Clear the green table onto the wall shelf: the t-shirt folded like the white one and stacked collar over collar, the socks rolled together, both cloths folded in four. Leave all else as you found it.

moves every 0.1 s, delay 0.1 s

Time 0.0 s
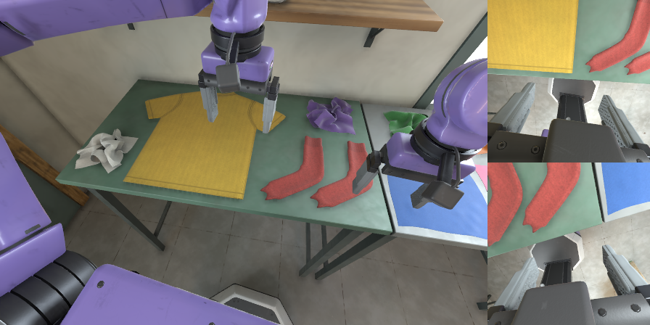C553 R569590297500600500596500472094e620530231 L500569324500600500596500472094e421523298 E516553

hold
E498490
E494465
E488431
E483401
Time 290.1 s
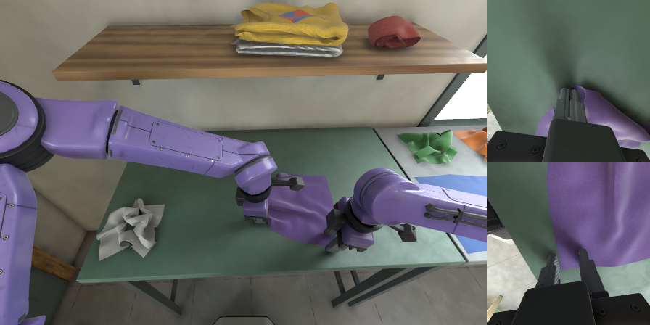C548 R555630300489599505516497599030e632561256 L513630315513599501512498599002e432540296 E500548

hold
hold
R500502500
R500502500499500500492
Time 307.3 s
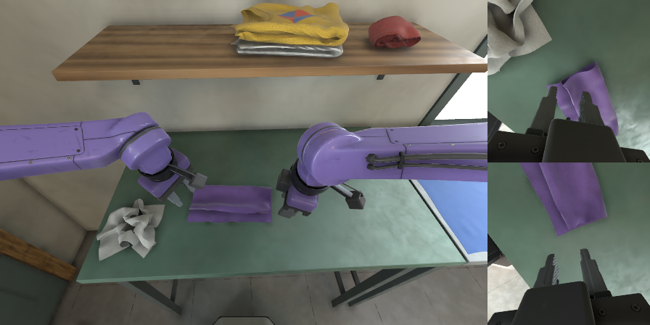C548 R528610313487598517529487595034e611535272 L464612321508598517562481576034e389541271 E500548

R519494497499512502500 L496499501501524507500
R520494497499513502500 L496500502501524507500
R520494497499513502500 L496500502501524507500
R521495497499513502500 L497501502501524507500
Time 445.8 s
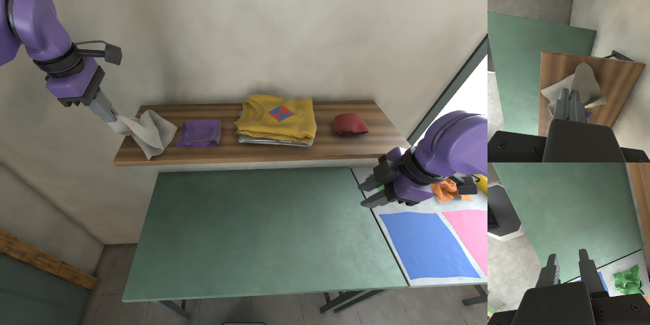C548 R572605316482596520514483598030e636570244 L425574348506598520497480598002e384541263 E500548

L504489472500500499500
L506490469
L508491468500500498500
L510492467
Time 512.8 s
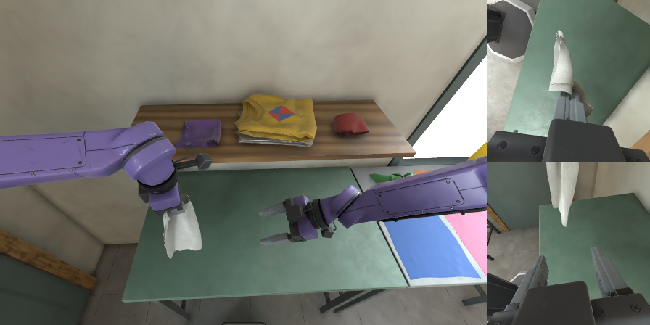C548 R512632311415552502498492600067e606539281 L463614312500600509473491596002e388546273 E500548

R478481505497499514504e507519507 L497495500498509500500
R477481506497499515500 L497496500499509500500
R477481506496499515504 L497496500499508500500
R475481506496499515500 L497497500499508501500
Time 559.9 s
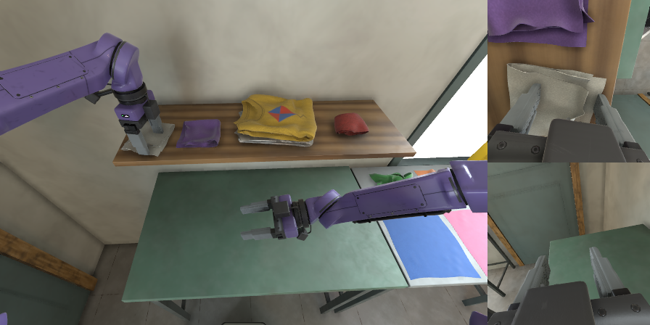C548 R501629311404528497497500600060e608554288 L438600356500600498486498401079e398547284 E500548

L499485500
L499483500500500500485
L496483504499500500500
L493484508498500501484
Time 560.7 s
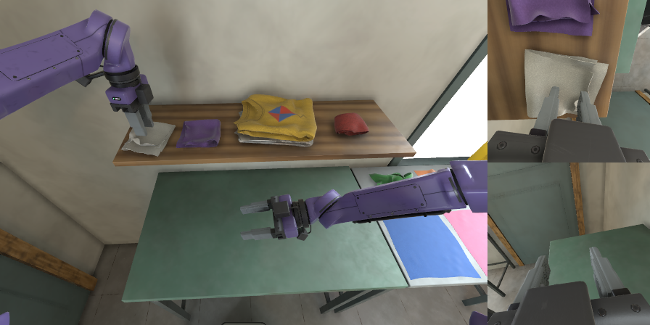C548 R501629311404528497497500600060e608554288 L435592361499600495486495401029e403543286 E500548

L489505518
L491509516500500500500
L494514511
L496516506
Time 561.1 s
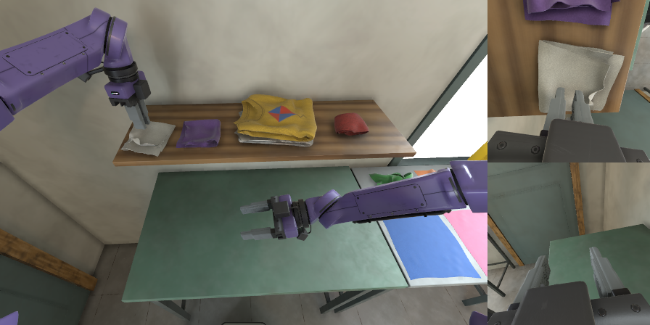C549 R501629311404528497497500600060e608554288 L432594366499600494486494401014e407545290 E500548

L498517503
L499517501
L500512500
L500507500
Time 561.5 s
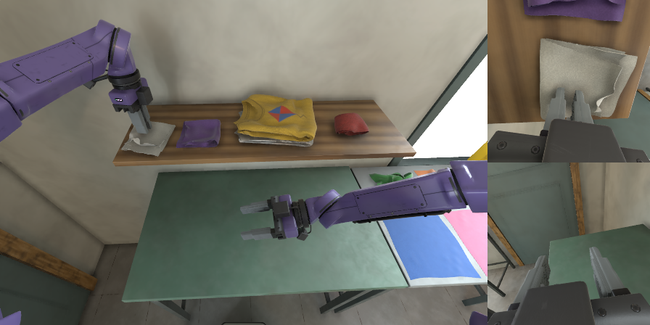C548 R501629311404528497497500600060e608554288 L431599367499600494486494401014e406547290 E500548

hold
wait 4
L500501500
hold
L500502500
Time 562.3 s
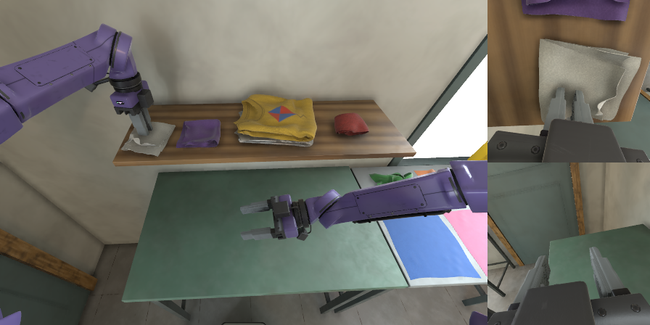C548 R501629311404528497497500600060e608554288 L431600367499600495486494401014e405548290 E500548

L500502500
L500502500
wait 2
L500501500500500500507
L500501499501500500500
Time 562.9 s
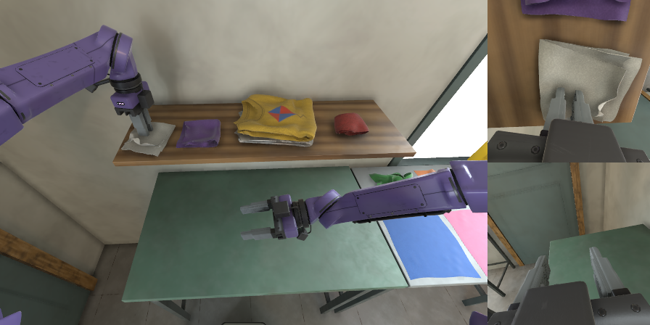C548 R501629311404528497497500600060e608554288 L431600367499600495486495401014e405548290 E500548

L499502498501500500516
L499501496502500500500
L499501495502500500509
L499501493
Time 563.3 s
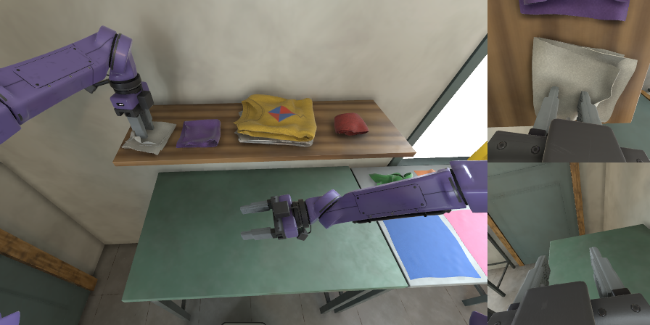C548 R501629311404528497497500600060e608554288 L431600366499600496486496401039e403548289 E500548

L498501493501500500509
L498501493
L499501493500500500510
L499501493500500500500
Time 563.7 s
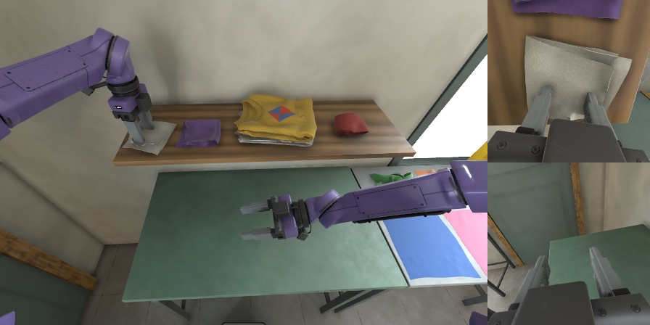C548 R501629311404528497497500600060e608554288 L431600364499600498486498401058e401548287 E500548

L499501492500500500512
L498501491
L498501491500500499512
L498501490
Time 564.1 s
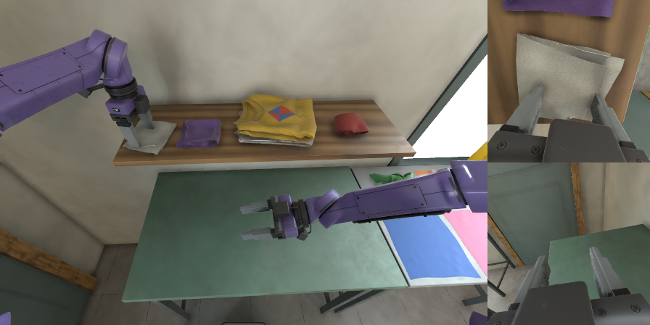C548 R501629311404528497497500600060e608554288 L430600362499600498486498401082e398547285 E500548

L499501491
L499501492500500500500
hold
hold
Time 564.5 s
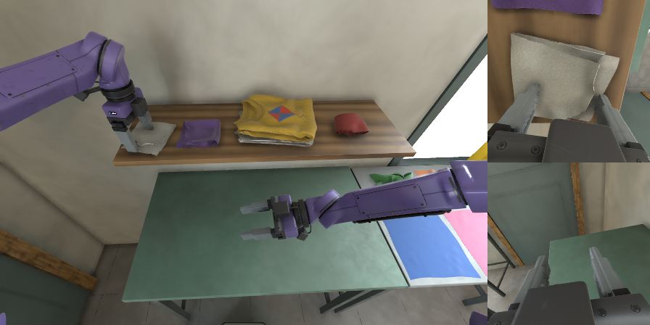C548 R501629311404528497497500600060e608554288 L430601360500600499486499401082e396547283 E500548

hold
hold
L500496500
L500490500
L500482500
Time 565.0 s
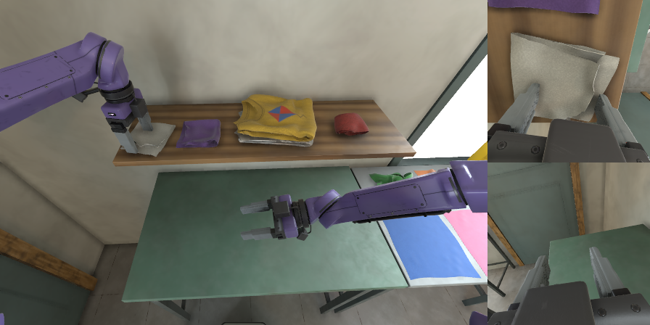C548 R501629311404528497497500600060e608554288 L430600359500600499486499401082e396547283 E500548

L500477500
L500474498501500499500
L499474496503500498500
L497474493504500497500
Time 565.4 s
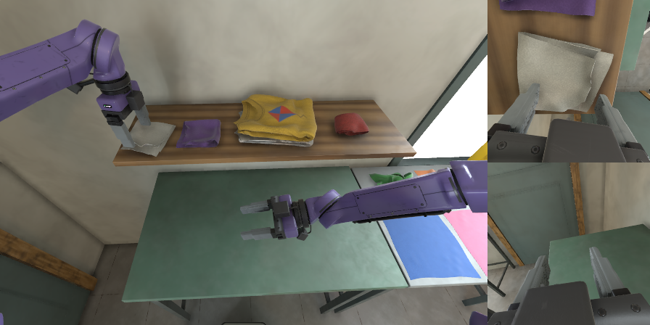C549 R501629311404528497497500600060e608554288 L430594359500600499486499401082e397544282 E500548

L495474489505500497500
L494475485505500497500
L493476483505501497500
L494479481505501497500
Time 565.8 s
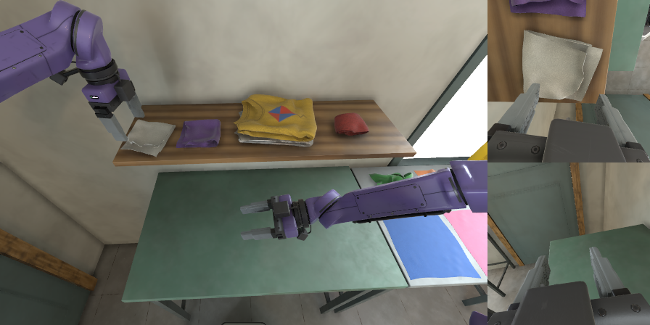C549 R501629311404528497497500600060e608554288 L429586355503600505486505401082e392543276 E500548

L494482480505500497500
L495485479505500497500
L496487478506500497500
L497489476506500497500
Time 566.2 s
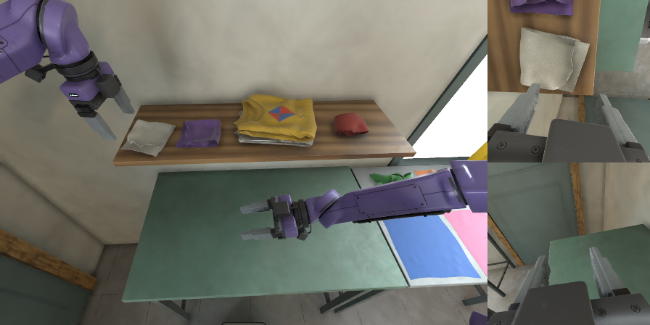C548 R501629311404528497497500600060e608554288 L427580350506599510486511402082e388543271 E500548

L498490475506500497500
L499492475505500498500
L499495478504500499500
L500497485503500499500
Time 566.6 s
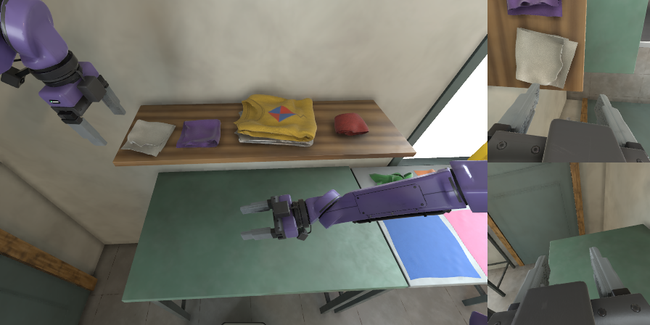C548 R501629311404528497497500600060e608554288 L426577342509598517486518403082e381546262 E500548

hold
hold
hold
hold
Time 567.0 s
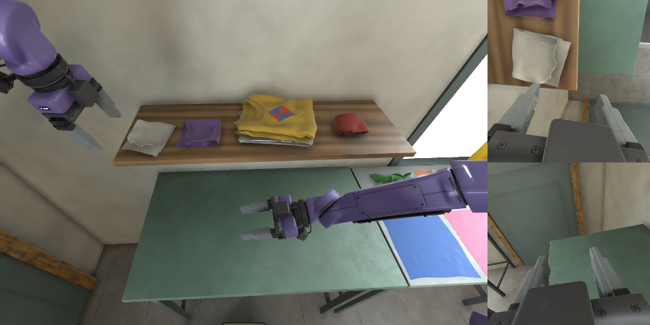C548 R501629311404528497497500600060e608554288 L426576339510598519486521403082e379547260 E500548

L504503503499501501493
L508505507498502502483
L512509511496502502500
L515511514496503503490
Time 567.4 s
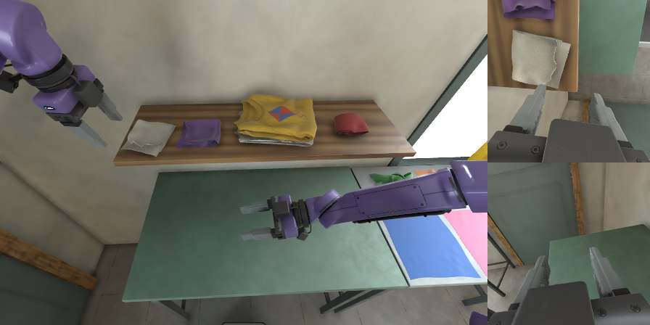C548 R501629311404528497497500600060e608554288 L428578341509598517485518403065e381546262 E500548

L515513514496503503500
L515514513496503503490
L514515512496503503500
L512516510495502503494
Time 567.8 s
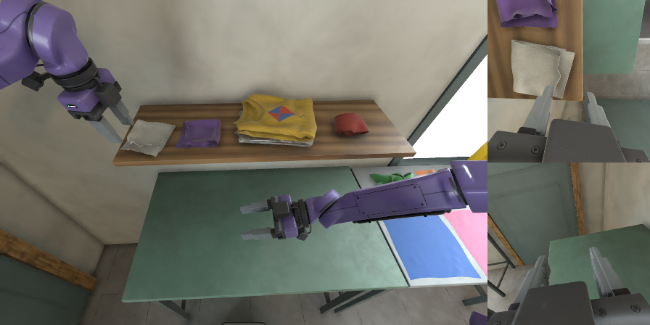C549 R501629311404528497497500600060e608554288 L432582345506599512481513403045e385544268 E500548

L511517509496502503500
L509518508496502503497
L508520507497502503500
L507521506497502502500
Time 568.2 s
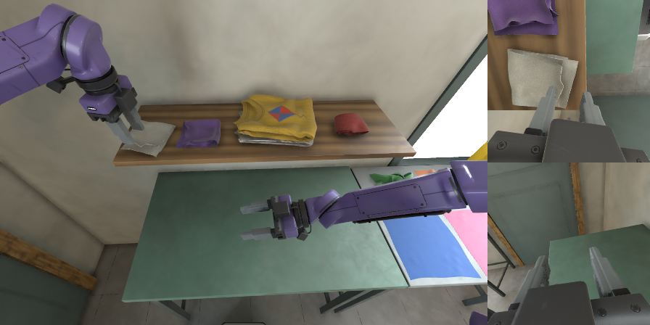C549 R501629311404528497497500600060e608554288 L435587347503600507479508403036e389543273 E500548

L506520504497502502500
L505519503
L503513501
L502508500499500501497
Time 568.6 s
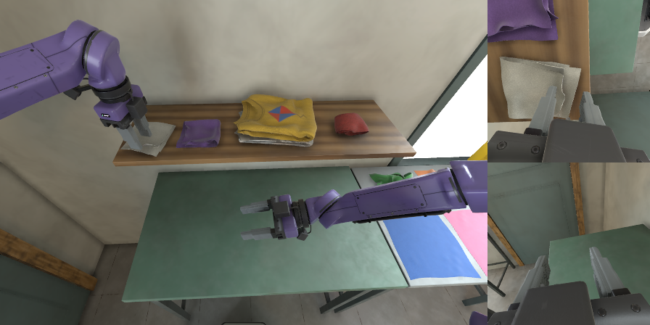C549 R501629311404528497497500600060e608554288 L437593349501600505477505403036e391544276 E500548

L501502500500500500497
L500500500
hold
hold
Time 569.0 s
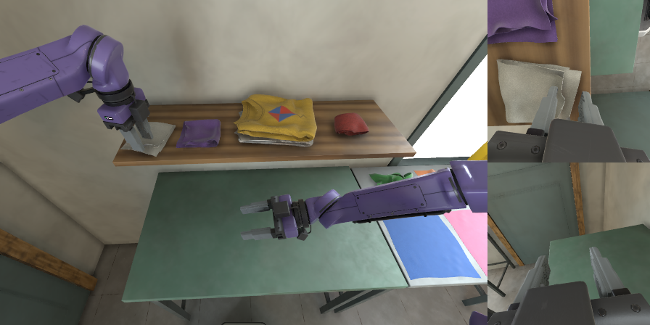C548 R501629311404528497497500600060e608554288 L437594349501600504477505403033e391545276 E500548

hold
hold
L501505501500500501505
L501510502
L501514502
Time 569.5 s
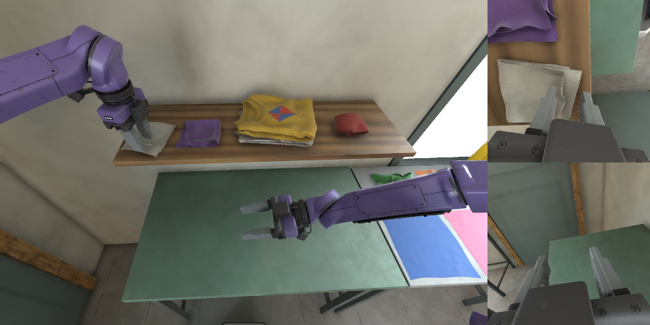C548 R501629311404528497497500600060e608554288 L437594349501600505477505403038e391545276 E500548

L500515502
L500513501
L500510500
L500506500
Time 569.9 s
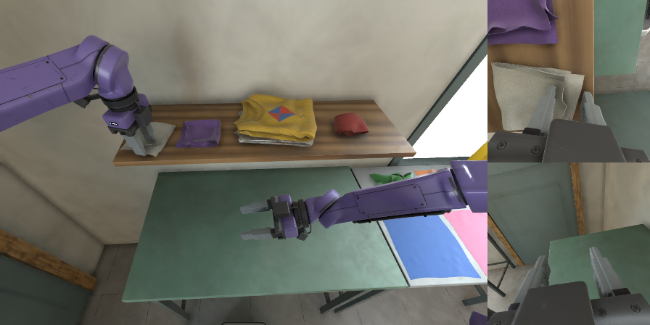C549 R501629311404528497497500600060e608554288 L438599349500600504477504403038e391546277 E500548

hold
hold
hold
hold
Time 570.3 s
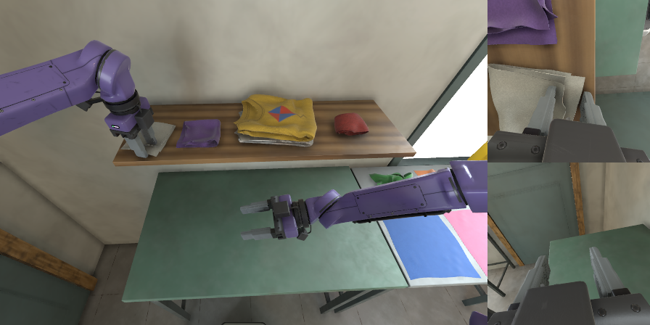C549 R501629311404528497497500600060e608554288 L438600350500600504477504403038e391547277 E500548

L500501500
L500503500500499499500
L500504500
hold
hold
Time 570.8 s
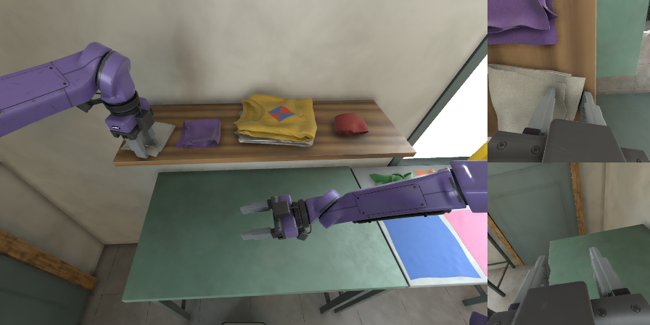C548 R501629311404528497497500600060e608554288 L438601350501600505478505403038e390547277 E500548

L499502500
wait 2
L499502499499500500492
L499502497500500500500
L498502495500500500492
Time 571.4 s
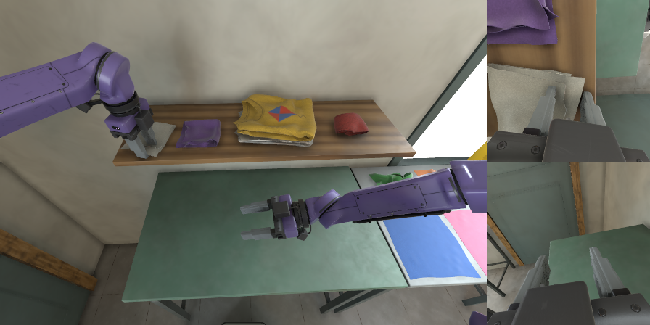C548 R501629311404528497497500600060e607554288 L437601350501600505478505403030e390547277 E500548

L498502494501500500500
L498502494501500500500
hold
hold
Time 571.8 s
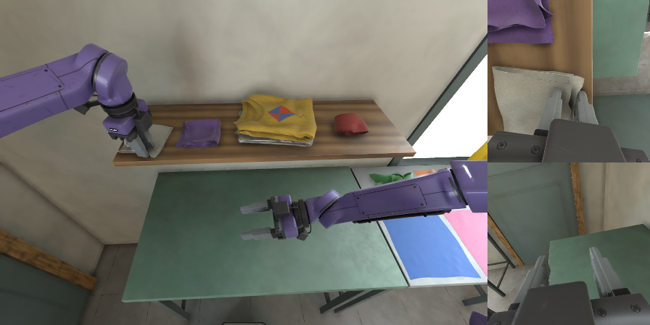C548 R501629311404528497497500600060e608554288 L437601348502600506478507403022e388548276 E500548

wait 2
L500502500
L500501503
L501502506
L502502508
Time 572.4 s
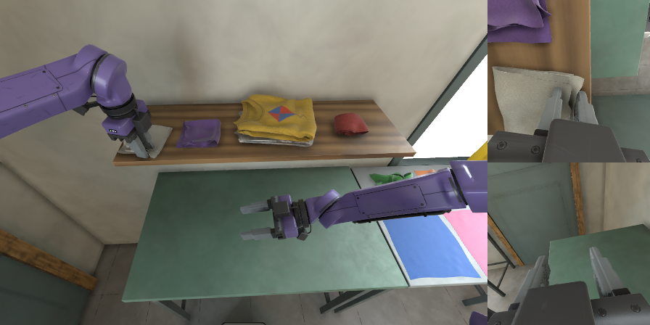C548 R501629311404528497497500600060e608554288 L437601348502600506478507403022e389548276 E500548

L503502510
L503502511
L503502511
L503501511
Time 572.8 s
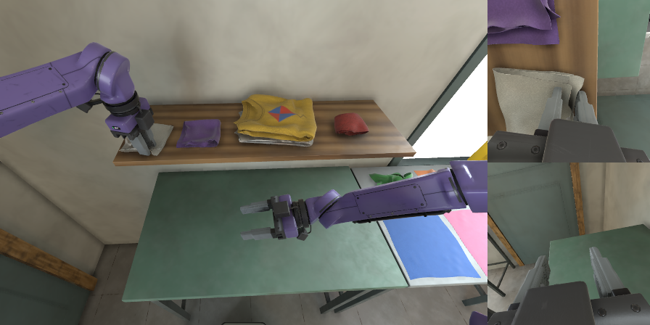C548 R501629311404528497497500600060e608554288 L438601351502600506478506403022e391548278 E500548

L502502509
L501502508
L501502505
hold
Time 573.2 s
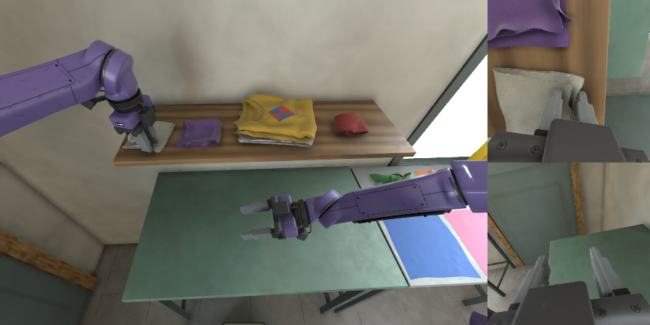C548 R501629311404528497497500600060e608554288 L438601354502600506478506403022e392547280 E500548

hold
hold
L499498498500500500511
L499494496500500500519
L498487494
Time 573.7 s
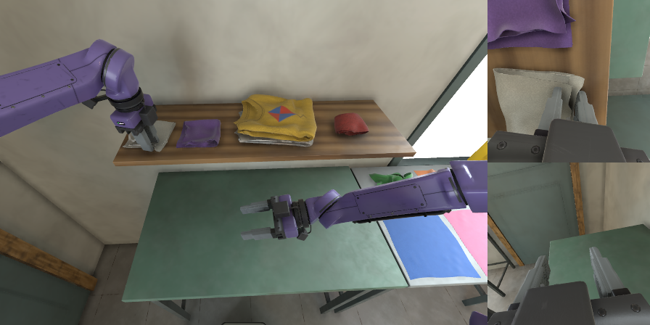C548 R501629311404528497497500600060e608554288 L439601354502600506478506403040e392547279 E500548

L499480493500501500508
L499476492
R500500499 L499475493500500500506
L498476493501499499500
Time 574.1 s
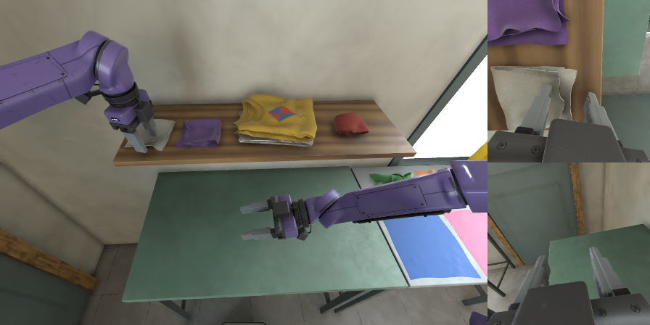C548 R501629311404528497497500600060e608554288 L438595352502600506477507403055e392545277 E500548

L496478493502498498506
L494479491503498498500
L492480489504498497505
L490481488504498497500
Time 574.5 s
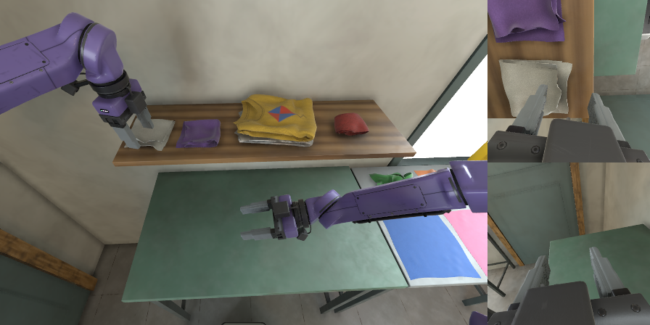C549 R501629311404528497497500600060e608554288 L437588349503600509479509403066e390543273 E500548

L489482487504498497505
L487483487504497497500
L485483486504497497506
L483484486505497497500
